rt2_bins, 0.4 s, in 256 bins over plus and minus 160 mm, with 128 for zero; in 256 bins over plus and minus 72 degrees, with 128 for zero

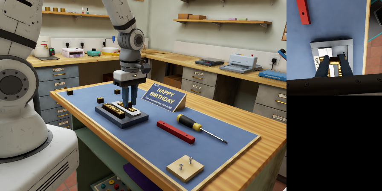R 384 -169 88, 0 0 -100, -86 50 0, 25. Base. Camera -251 -420 360, 90 28 -33, 32 -95 5

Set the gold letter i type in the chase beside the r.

0 118 134 119 128 128 128 212 128 128 128
